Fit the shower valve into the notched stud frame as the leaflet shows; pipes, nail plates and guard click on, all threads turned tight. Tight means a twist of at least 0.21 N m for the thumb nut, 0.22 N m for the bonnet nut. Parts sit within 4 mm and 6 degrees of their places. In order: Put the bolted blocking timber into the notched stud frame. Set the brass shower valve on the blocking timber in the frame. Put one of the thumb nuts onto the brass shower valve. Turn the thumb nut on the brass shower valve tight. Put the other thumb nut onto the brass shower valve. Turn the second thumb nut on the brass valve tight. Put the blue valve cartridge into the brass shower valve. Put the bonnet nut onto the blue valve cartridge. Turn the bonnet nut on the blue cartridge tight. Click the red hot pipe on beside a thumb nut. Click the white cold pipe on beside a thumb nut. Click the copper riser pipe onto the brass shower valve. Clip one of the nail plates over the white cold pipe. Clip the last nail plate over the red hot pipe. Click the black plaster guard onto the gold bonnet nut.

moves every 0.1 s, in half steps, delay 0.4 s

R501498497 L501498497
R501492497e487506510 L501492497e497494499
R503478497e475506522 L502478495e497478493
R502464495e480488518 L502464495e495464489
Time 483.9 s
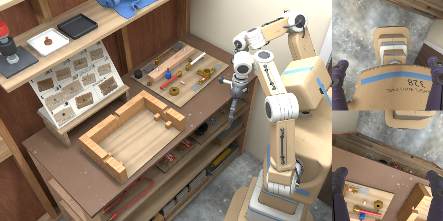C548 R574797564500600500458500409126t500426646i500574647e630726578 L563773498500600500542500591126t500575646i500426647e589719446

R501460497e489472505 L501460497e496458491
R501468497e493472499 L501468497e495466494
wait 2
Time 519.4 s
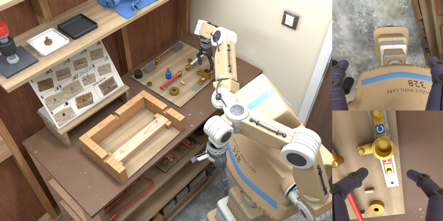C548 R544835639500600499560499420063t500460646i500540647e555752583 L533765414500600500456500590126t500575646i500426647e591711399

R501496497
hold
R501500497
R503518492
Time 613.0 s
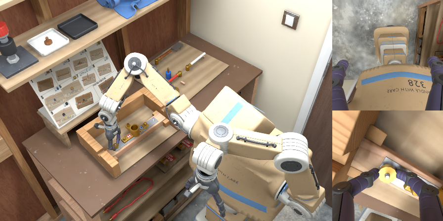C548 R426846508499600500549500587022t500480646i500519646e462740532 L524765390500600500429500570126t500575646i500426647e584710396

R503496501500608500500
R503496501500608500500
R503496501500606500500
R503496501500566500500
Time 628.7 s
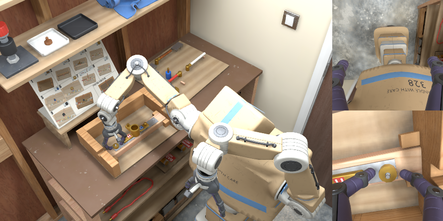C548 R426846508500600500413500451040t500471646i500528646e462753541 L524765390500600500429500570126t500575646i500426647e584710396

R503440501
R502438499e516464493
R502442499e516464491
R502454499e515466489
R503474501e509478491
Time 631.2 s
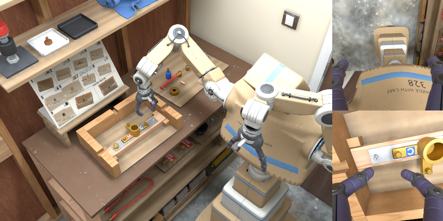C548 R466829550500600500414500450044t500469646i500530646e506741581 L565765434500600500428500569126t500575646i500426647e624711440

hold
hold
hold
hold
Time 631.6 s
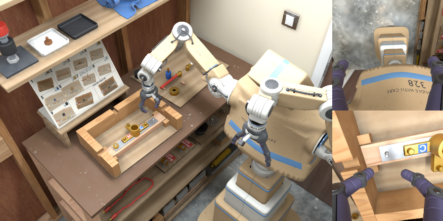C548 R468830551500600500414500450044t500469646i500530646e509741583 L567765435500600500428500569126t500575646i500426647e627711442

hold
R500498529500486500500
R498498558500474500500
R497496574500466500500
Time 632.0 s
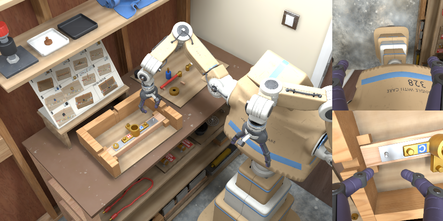C548 R468829552500600500414500450044t500469646i500530646e509741584 L567765436500600500428500569126t500575646i500426647e627711442

R497496576501464502500
R498496578501464502500
R496498579501464502500
R496496577502464499500
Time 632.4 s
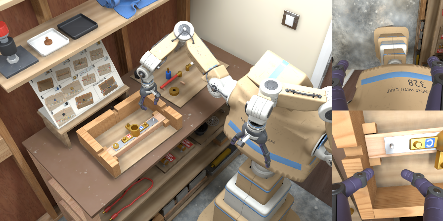C548 R467830561500600499423500437044t500469646i500530646e513741586 L567765436500600500428500569126t500575646i500426647e627711442

R496496577502464499500
R496496579501464502500
R496498579501462502500
R496498579503462501500
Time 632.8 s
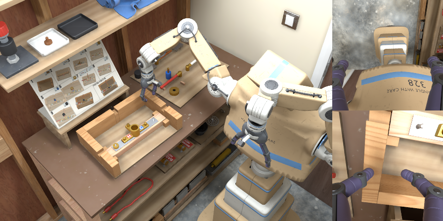C548 R466830578500600499442500419044t500469646i500530646e517739588 L567765436500600500428500569126t500575646i500426647e627711442

R496498579503464501500
R496504577501464502500
R496512579501464502500
R496522579503464501500
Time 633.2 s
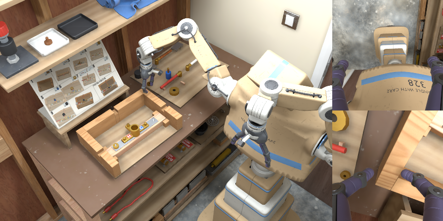C548 R464830595500600499466499406044t500469646i500530646e517739588 L567765436500600500428500569126t500575646i500426647e627711442

R498532578503464501500
R498542572501466502500
R497546565501468502500
R497546552503474501500
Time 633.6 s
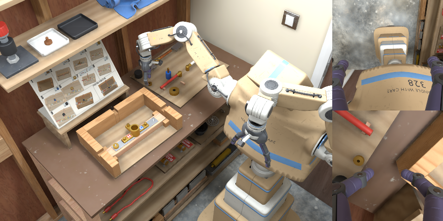C548 R462833612500600499492499400044t500469646i500530646e512743587 L567765436500600500428500569126t500575646i500426647e627711442

R499540536503482501500
R501524517
hold
hold
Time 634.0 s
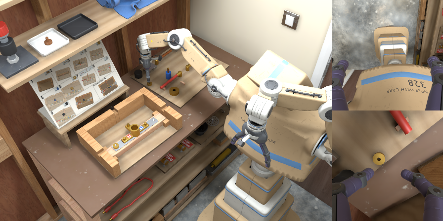C548 R461843626500600499515499401044t500469646i500530646e506754589 L567765436500600500428500569126t500575646i500426647e627711442

hold
R505518498500510500500
R508538498500520500500
R506544499500516500500
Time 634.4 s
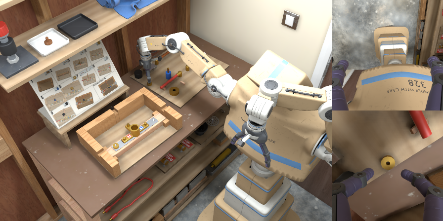C548 R461846628500600500518500402044t500469646i500530646e505757590 L567765436500600500428500569126t500575646i500426647e627711442

R504538500
R504526498
R504514498
hold
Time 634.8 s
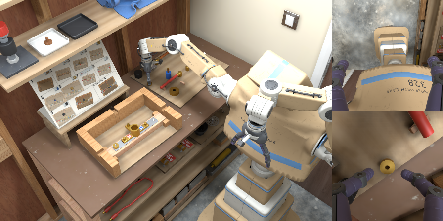C548 R461853628500600500509500400044t500469646i500530646e505761591 L567765436500600500428500569126t500575646i500426647e627711442

hold
R504498498
hold
Rt500504500i500496500
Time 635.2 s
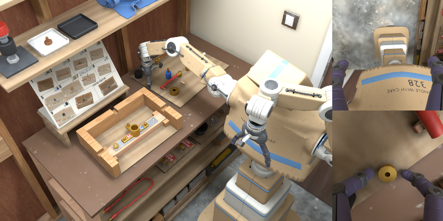C548 R461857628500600500509500400044t500469646i500530646e505764591 L567765436500600500428500569126t500575646i500426647e627711442

hold
R504498500500498500500t500504500i500496500
Rt500504500i500496500
Rt500504500i500496500
Rt500504500i500496500
Rt500504501i500496501
Rt500504501i500496501
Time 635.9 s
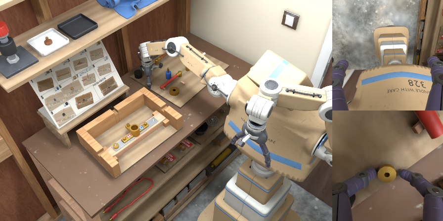C548 R461857628500600500509500400037t500473646i500527646e504764591 L567765436500600500428500569126t500575646i500426647e627711442

Rt500504500i500496500
Rt500500499i500494500
Rt500504498i500494498
Rt500510497i500486496
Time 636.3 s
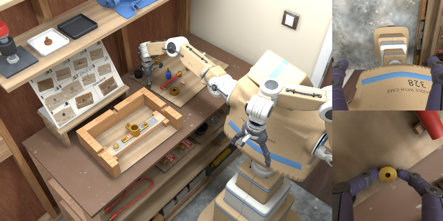C548 R461857628500600500510500400029t500478646i500523647e505764591 L567765436500600500428500569126t500575646i500426647e627711442

Rt500516495i500479492
Ri500479492
Ri500478492
R504494498501498502500
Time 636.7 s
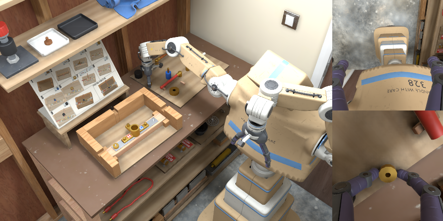C548 R461857628500600500510500400026t500479646i500522647e504764591 L567765436500600500428500569126t500575646i500426647e627711442

R504468494501496502500
R505438487500490500500
R508422470500480500500
R511422451500468500500
R512434444500464500500
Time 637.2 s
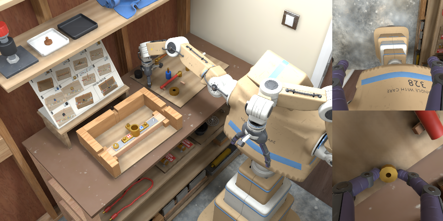C548 R461856627500600500511500401024t500481646i500521647e505762591 L567765436500600500428500569126t500575646i500426647e627711442

R512444444499462498500
R510452445497460499500
R510460445498462501500
R512468444498462501500
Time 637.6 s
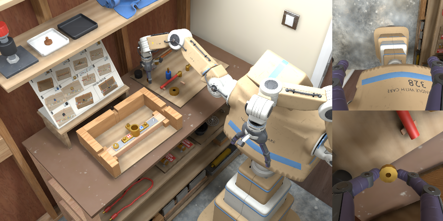C548 R462841620500600501527501404024t500480646i500521647e510746588 L567765436500600500428500569126t500575646i500426647e627711442

R512474444499462498500
R509482443499462498500 L504498500
R509488443498460501500e504474476
R510492445498462501500
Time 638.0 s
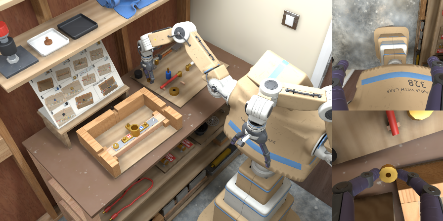C548 R464832608499600501553501415024t500480646i500521647e515736584 L567765436500600500428500569126t500575646i500426647e627711442

R512494444498462501500
R511494442497462499500
R511496447499462498500
R510496445500462500500
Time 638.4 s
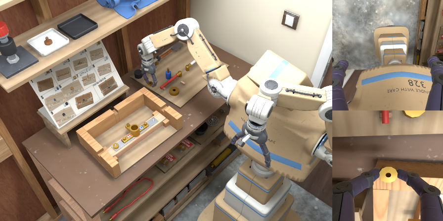C548 R466830596500600501575501434024t500480646i500521647e516730579 L567765436500600500428500569126t500575646i500426647e627711442

R509496443498462501500e504498500
R510498445498462501500e505508515
R510498445498462501500e502512519
R512498444499462498500e495514518
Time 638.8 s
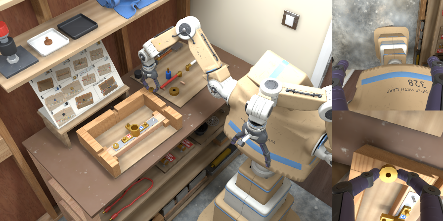C548 R468829584500600501591500458024t500480646i500521647e517726574 L567765436500600500428500569126t500575646i500426647e627711442

R512500444499462498500e490520516
R509504443500462500500e487524515
R510506445500462500500e483520506
R510506445500462500500
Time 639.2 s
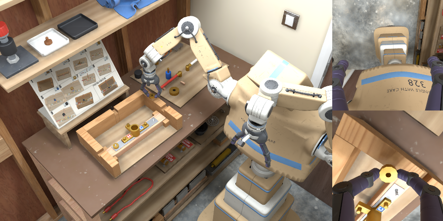C548 R469830573500600500599500484024t500480646i500521647e518728578 L567765436500600500428500569126t500575646i500426647e627711442

R510508445500462500500
R512512444499462498500
R510514445499464498500
R509520452500468500500
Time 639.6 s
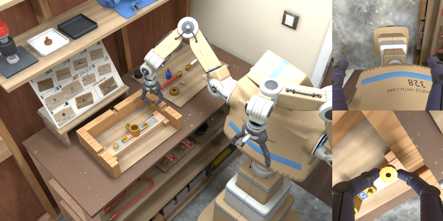C548 R471831561500600500599500513024t500480646i500521647e515731579 L567765436500600500428500569126t500575646i500426647e627711442

R508526459498472501500
R507516477498484501500
hold
hold
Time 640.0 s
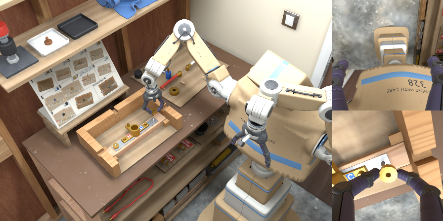C548 R472834549501600501592499539024t500480646i500521647e510732574 L567765436500600500428500569126t500575646i500426647e627711442

hold
R497500508
R490502518
R488504521
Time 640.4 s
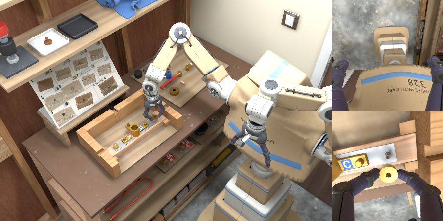C548 R473838545500600501588499548024t500480646i500521647e508733573 L567765436500600500428500569126t500575646i500426647e627711442

R489502520
R495504513
R502504504
R504504500
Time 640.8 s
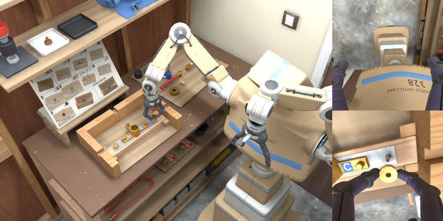C548 R472839547501600500588499548024t500480646i500521647e507734574 L567765436500600500428500569126t500575646i500426647e627711442

R504502498
R503502501
R503502501
R503504501
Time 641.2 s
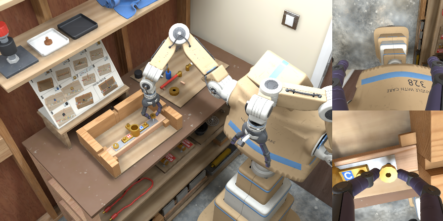C548 R470840549500600500588499548024t500480646i500521647e507735575 L567765436500600500428500569126t500575646i500426647e627711442

hold
R504500498
hold
hold
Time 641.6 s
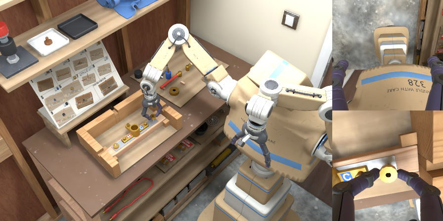C548 R470841549500600500588499548024t500480646i500521647e506736575 L567765436500600500428500569126t500575646i500426647e627711442

R503496501
R503498501
R503506501
R503514501
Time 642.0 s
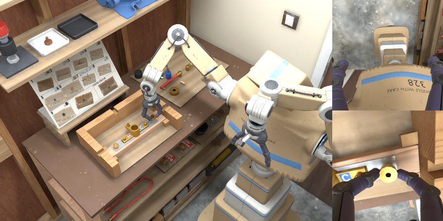C548 R470842549500600500588499548024t500481646i500521647e506736575 L567765436500600500428500569126t500575646i500426647e627711442

R503512501
R504506498
R504500498499500503500
hold
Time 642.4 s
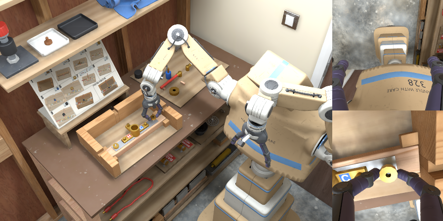C548 R470844549500600500588499548024t500480646i500521647e505738575 L567765436500600500428500569126t500575646i500426647e627711442

hold
R502500499500540500500
R503500501500582500500
R503498501500600500500
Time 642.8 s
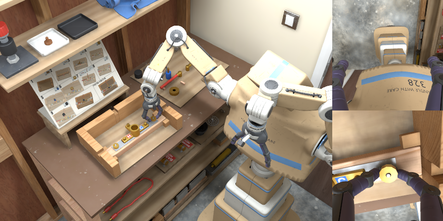C548 R470845549500600500588500548024t500481646i500521647e504738575 L567765436500600500428500569126t500575646i500426647e627711442

R503498501500604500500
R503498501500604500500
R503498501500602500500
R504498500500602500500e496512506
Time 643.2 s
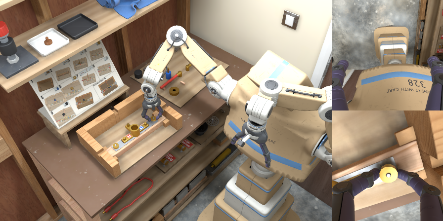C548 R470845549500600500599500513024t500481646i500521646e504740577 L567765436500600500428500569126t500575646i500426647e627711442

R504500500500604500500
R504500500500602500500
R504498498500602500500
R504498498500602500500
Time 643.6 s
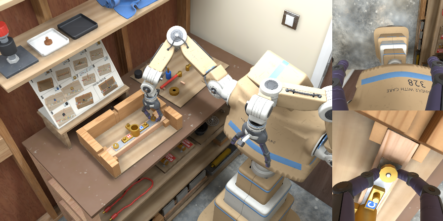C548 R470845549500600500581500441024t500481646i500521646e504743580 L567765436500600500428500569126t500575646i500426647e627711442

R504498498500600500500
R504498498500602500500
R504500498500602500500
R504498498500604500500
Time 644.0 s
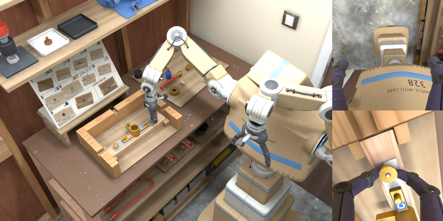C548 R470845550500600500520500402024t500480646i500520646e504746582 L567765436500600500428500569126t500575646i500426647e627711442

R504498498500602500500
R504500498500602500500e497510503
R504498498500600500500
R504498498500600500500
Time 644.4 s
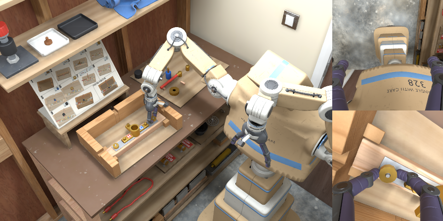C548 R471845550500600500448500415023t500480646i500520646e504749584 L567765436500600500428500569126t500575646i500426647e627711442

R504500498500594500500
R504498498501560502500
hold
hold
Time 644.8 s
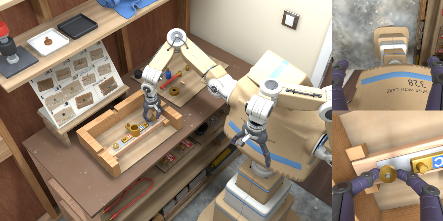C548 R471845549500600500404500473023t500480646i500520646e504751585 L567765436500600500428500569126t500575646i500426647e627711442

hold
Rt500507498i500489497
Rt500499500i500499500
Rt500498500i500502500
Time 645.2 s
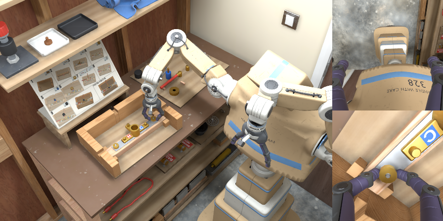C548 R471845549500600501400500509023t500480646i500520646e503753585 L567765436500600500428500569126t500575646i500426647e627711442

Rt500496500i500504500
Rt500493500i500506500
R503498501i500506500
Ri500503500
Rt500499500
R503492501500492500500
